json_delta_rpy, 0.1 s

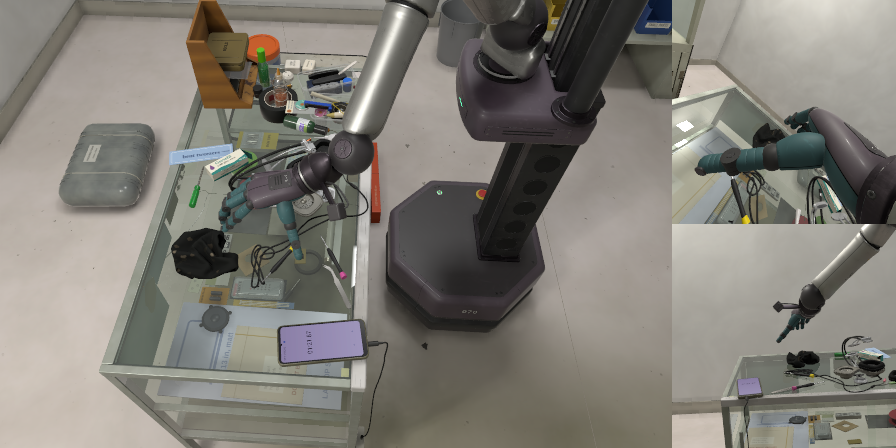R 564 445 886, 33 7 -94, 92 19 34, 96, tips 95 -17 88, 21 106 124, 4 106 125, -12 102 122, -28 104 102. Camera 385 966 1631, 3 -58 -81, -100 -6 0

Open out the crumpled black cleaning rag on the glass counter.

{"arm": {"position": {"x": 0.0, "y": -0.2, "z": -9.6}, "thumb": {"thumb_x": 2.6, "thumb_y": 1.7, "thumb_z": -3.0}}}
